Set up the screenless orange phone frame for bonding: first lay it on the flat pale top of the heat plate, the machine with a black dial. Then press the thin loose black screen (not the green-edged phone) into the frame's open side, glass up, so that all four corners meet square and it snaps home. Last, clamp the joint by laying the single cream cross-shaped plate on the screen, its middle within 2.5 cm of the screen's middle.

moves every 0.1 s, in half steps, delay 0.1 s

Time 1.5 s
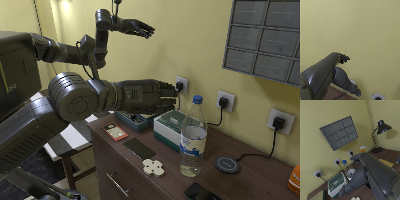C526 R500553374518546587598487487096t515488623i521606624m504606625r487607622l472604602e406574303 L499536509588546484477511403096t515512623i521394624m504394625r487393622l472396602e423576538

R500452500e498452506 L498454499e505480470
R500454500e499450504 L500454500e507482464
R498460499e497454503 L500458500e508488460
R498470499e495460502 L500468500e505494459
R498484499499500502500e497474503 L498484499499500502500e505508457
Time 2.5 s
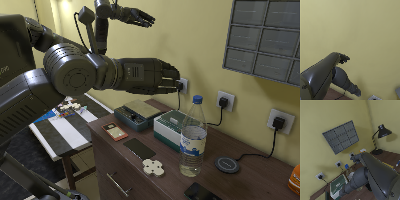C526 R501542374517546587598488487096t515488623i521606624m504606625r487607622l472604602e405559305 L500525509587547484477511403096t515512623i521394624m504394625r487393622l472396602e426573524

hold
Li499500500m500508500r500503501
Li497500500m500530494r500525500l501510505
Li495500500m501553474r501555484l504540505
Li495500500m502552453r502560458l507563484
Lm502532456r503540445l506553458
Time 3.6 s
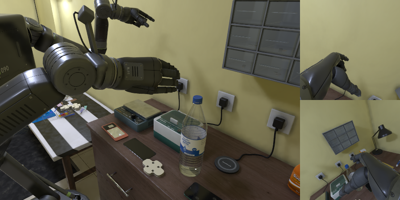C526 R501542374517546587598488487096t515488623i521606624m504606625r487607622l472604602e405559305 L499525509587546484477511403072t515512623i515395624m506456575r490460567l479461562e426573524

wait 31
L496500499i500502501
L493510495502502501500t500494502i500512502
L486526491501504503500t500489502i500517499
L477550483504506508500t500489501i500514497
L469568475505510510500t500489500i500510491
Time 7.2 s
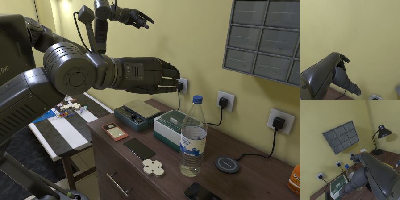C526 R501542374517546587598488487096t515488623i521606624m504606625r487607622l472604602e405559305 L498528508586548483475511404057t515505625i515409625m506456574r490460566l478461560e423576524

L463584469508514514500t500492496i500505492
L460596464508516518500t500491491i500503494e439546514
L463602463509518521500t500490495i500505498r500500499e439542515
L468602460509520522500t501479501i502518495m500500498r500500497l501499498e439536514
L475606459509522522500t500502502i500499500m500501500r500500499l501500500e443534509
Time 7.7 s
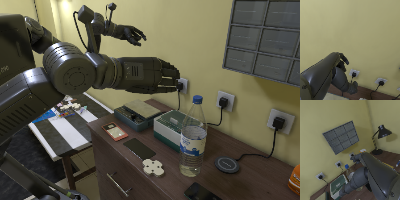C526 R501542374517546587598488487096t515488623i521606624m504606625r487607622l472604602e405559305 L489551499576560477462513409037t515489619i515419616m506456574r490460566l478461560e409587527

L479604458511522523500t500502495i500496500m500500501r500500501e448528508
L479606460512522526500t500494495i500502499m500500499r500500499l500500499e452524508
L475602459512522526500t501477493i502520494m500500497r500500497l500500497e455518507
L469602458511522523500t499505498i499496500m500500501r500500501l500499500e455518507
L462600458511522523500t500507500i499494502m500500501r500500501l500500501e456516505
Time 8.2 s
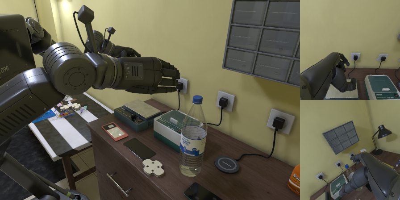C526 R501542374517546587598488487096t515488623i521606624m504606625r487607622l472604602e405559305 L484575490560575471445511417020t516478617i516429613m506456573r490460564l479461558e399592528

L456598458509520522500t500500495i501506496m500500502r500500502e456516503
L452594458509520521500t502490490i502510493r500500501l500500501e456512503
L445594460509518521500t501496491i501502494e454512502
L442592461508518518500t500507495i499488498e454512502
L439592462508516518500t498515505i498484506e452512501
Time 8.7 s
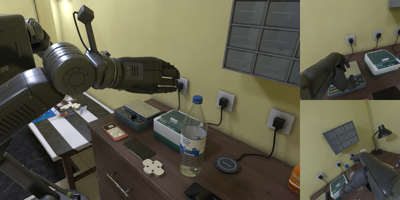C526 R501542374517546587598488487096t515488623i521606624m504606625r487607622l472604602e405559305 L473599480540586469430507429014t517474608i517433608m506457574r490460566l479461559e388596529

L439594464507516515500i498488507e453512499
L444596466505512515500e453512495
L452600469504510512500t499503503i500498503e456512492
L463594473t499503505i500497505e460512487
L472588479501504503500t500503505i500497505
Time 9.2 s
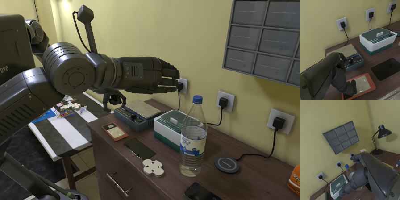C526 R501542374517546587598488487096t515488623i521606624m504606625r487607622l472604602e405559305 L459623471525592470422501438037t515489613i515417615m506457574r490460566l479461560e377599528

L480568484
L487546489
L493522495t500501501
L498508499
hold
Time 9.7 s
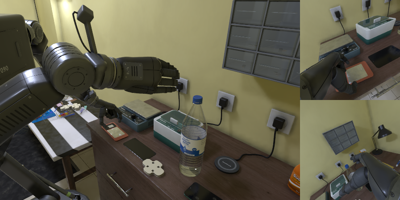C526 R501542374517546587598488487096t515488623i521606624m504606625r487607622l472604602e405559305 L454639467523593470421500439042t515493619i515414620m506457574r490460566l479461560e370601525

hold
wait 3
L499496502
hold
hold
hold
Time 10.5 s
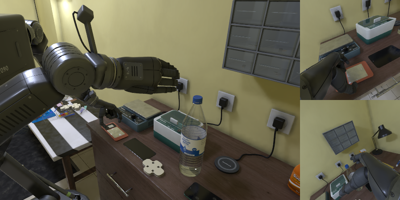C526 R501542374517546587598488487096t515488623i521606624m504606625r487607622l472604602e405559305 L454638467523593470421500439043t515493619i515414620m506457574r490460566l479461560e370601526

L505514504
L509528505
L509540505
L507540505
L503532503e501502498
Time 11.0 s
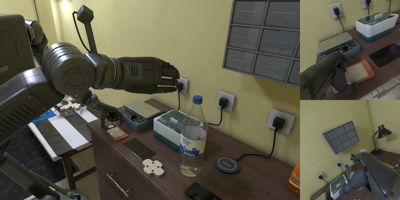C526 R501542374517546587598488487096t515488623i521606624m504606625r487607622l472604602e405559305 L455644468523593470421500439043t515493619i515414620m506457574r490460566l479461560e370601525

L501522503e503500499
L500512500
L500510500t500498497i500503496
L500510500t500496499i500503500
L499510502502500501500t501490499i501510499m500500498r500499498l500500498
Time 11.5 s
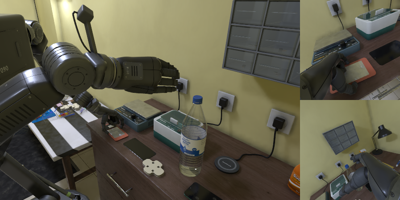C526 R500542374517546587598488487096t515488623i521606624m504606625r487607622l472604602e405559305 L456648468523592470421500439042t515492617i515414618m506457574r490460566l479461560e370602525

Lt501483498i502517498m500500497r500500497l501500497
Lt501482497i502518497m500500497
Lt499484497m500500497r500500497l501499497
Lm500500497r500500497
Lm500500497l500500498
Lm500500497r500500497l500500498
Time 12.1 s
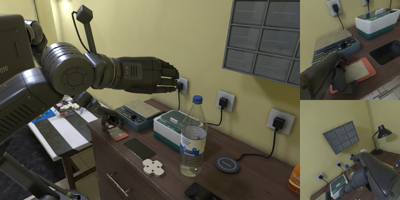C526 R500542374517546587598488487096t515488623i521606624m504606625r487607622l472604602e405559305 L456648468524593471421501439039t517490617i516416618m506457568r490460561l479460555e370602524

hold
Lm500500497r500499497l500499498
L498500499
L498490499m500500497r500499498l500499498
L500480500
L502468501
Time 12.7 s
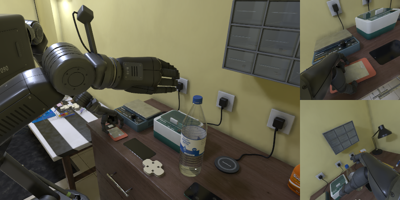C526 R501542374517546587598488487096t515488623i521606624m504606625r487607622l472604602e405559305 L456647468523593471421500439039t515491617i516416618m506457564r490459557l478459552e370602524

L501458503t502483497m500499499r499499499l500499499
L499454502
L499466502
Lm500499499r500499499
hold
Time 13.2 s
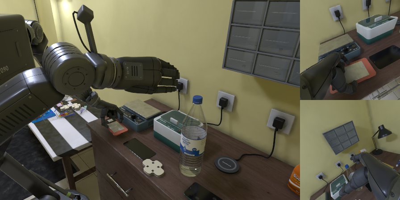C526 R501542374517546587598488487096t515488623i521606624m504606625r487607622l472604602e405559305 L456639468523593471421500439039t516491617i516416618m506456563r490458556l478458551e371601525

hold
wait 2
L501484503e509496505
L505466504e515492510
L513442516498498499500e524488515
L527430530e531484520
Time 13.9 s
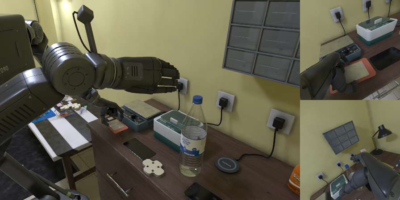C526 R501542374517546587598488487096t515488623i521606624m504606625r487607622l472604602e405559305 L457634469523593471421500439040t516491617i516416618m506455562r490457556l478458551e373600527

L547430552500496500500e536476529
L562440568500496500500e540468534
L572456581498494499500e535464537
L578472587498494499500e530464535
L581488592498494499500e525468529
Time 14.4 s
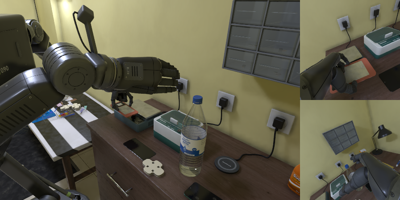C526 R501542374517546587598488487096t515488623i521606624m504606625r487607622l472604602e405559305 L469622483524592471423500436040t516490617i516416618m506455562r490457556l478458551e380594533

L580504590500494500500e524474522
L569522579e518484513
L558534567501496498500e515492506
L537540544
L519540524
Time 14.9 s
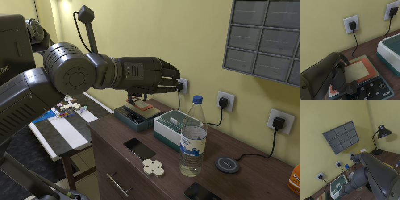C526 R501542374517546587598488487096t515488623i521606624m504606625r487607622l472604602e405559305 L487626502525592471426499433040t516490617i516416618m506455562r490457556l478458551e386589538

L506528507
L500518500
L498512499
L496510499t501487499i500512498
Lt500496500i500504500
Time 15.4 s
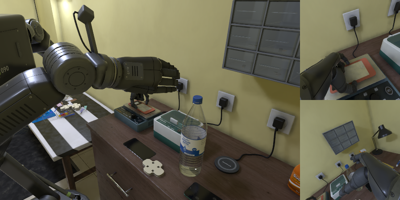C526 R501542374517546587598488487096t515488623i521606624m504606625r487607622l472604602e405559305 L489633504526592471426500433040t516491617i515416618m506455562r490457556l478458551e386590536

L498498499t500501501i500499501
L498496499t500502503i500498503
L498494499t500502504i500498504
L498492499t500501503
L499488502t500501502
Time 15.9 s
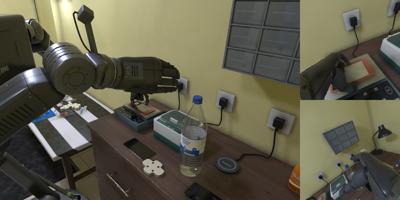C526 R501542374517546587598488487096t515488623i521606624m504606625r487607622l472604602e405559305 L488632504526592471426500433043t516492620i515414622m506455562r490457556l478458551e386590536

L500478500i500499501
L500470500t500501500m500501502r500501501l500501501
L500468500t499501500i500499500m500501506r500503503
L500472500t498501500r500502506l500501504
L500480500t498501500i500499499m500500506l501502506
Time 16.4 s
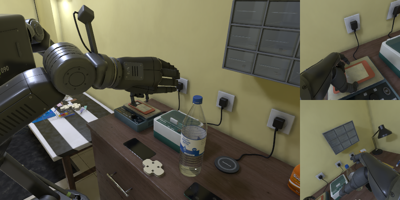C526 R501542374517546587598488487096t515488623i521606624m504606625r487607622l472604602e405559305 L488627504526592471426500433044t516493622i515413623m506456566r490459558l478459552e387589537

Lt500501500m500500506r500500503
Lm500500505r500500502l500500503
Lt500501500m500500504r500500502l500500502
Lt499500500r500500502
Lr500500502
Lt499500500r500500502l501500501
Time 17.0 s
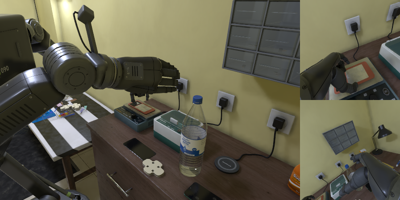C526 R501542374517546587598488487096t515488623i521606624m504606625r487607622l472604602e405559305 L488625504526592471426500433045t514494622i515412622m506456574r490460564l478460558e387589538

Lr500500502
hold
Ll500501501
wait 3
L498498499
hold
hold
L495488492t501498496i500504494
L492478482t501496497i500502500
L486474458t501492499i500508499m500500499r500500499l500499498
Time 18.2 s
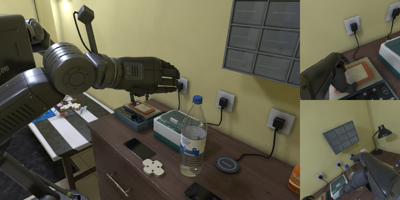C526 R501542374517546587598488487096t515488623i521606624m504606625r487607622l472604602e405559305 L488623502526592471426500433041t515492619i515415619m506456574r490460566l479461560e387589538

L481482437t500499497i500501497m500501500r500500501l501500500e512516479
L476494412t500497499i500504498r500499500l501500500e516528463
L477502397498500499500t501493499i501507499m500500498r500499498l500500498e520536448
L480508390t500501499i500498500m500500501r499500500l500499500
L485514387t500497499i500503498m500500499r500500499l500500499
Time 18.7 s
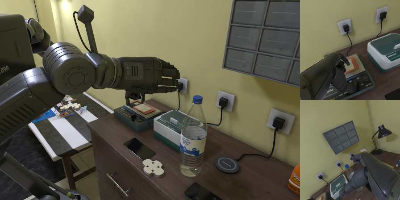C526 R501542374517546587598488487096t515488623i521606624m504606625r487607622l472604602e405559305 L483622482526592471426500433030t515485618i516422618m506456573r490459565l479461558e391596528

L493518388t501493498i501507497m500500497r500500497l500500498
L499520389t500504497i500496498m500500501r500500501l500500501e531534418
L505520391t500501500i500498500m500500501r500500501l500500501e533528418
L511522391t499508499i499491500m500500503e534522416
L516528395r500500501e531518413
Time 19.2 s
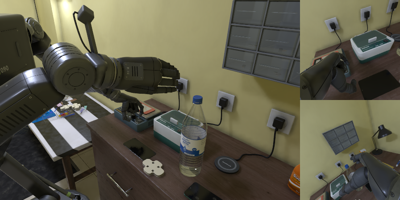C526 R501542374517546587598488487096t515488623i521606624m504606625r487607622l472604602e405559305 L483627455526592471426500433034t515487616i516419616m506457574r490460565l478461559e399604507

L518534400498500499500t500505502i499494504e527512416
L519542415t500503503
L516546434t500502503
L510542461t500502502
L504534482
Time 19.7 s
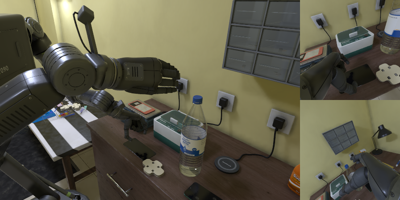C526 R501542373517546587598488487096t515488623i521606624m504606625r487607622l472604602e405559305 L488636436526592470426499433042t515492619i515413620m506457574r490460566l478461559e403606493

L500520496
hold
hold
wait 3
L499498504
L498498506
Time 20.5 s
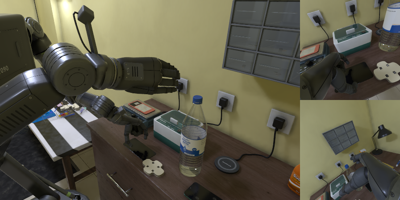C526 R501542373517546587598488487096t515488623i521606624m504606625r487607622l472604602e405559305 L488640434526592470426499433043t515494619i515413620m506457574r490460566l478461559e403606490

hold
L499498504
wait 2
L501508503
L501522503501502498500
L501532503
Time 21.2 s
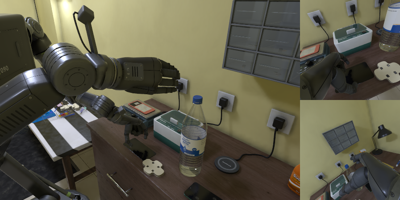C526 R501542373517546587598488487096t515488623i521606624m504606625r487607622l472604602e405559305 L488640435526592470426499433043t515494619i515413620m506457574r490460566l478461559e403606491

L501534503
L501526503
L499518502
L497512501
L497512501t500498498i500503496e503500503
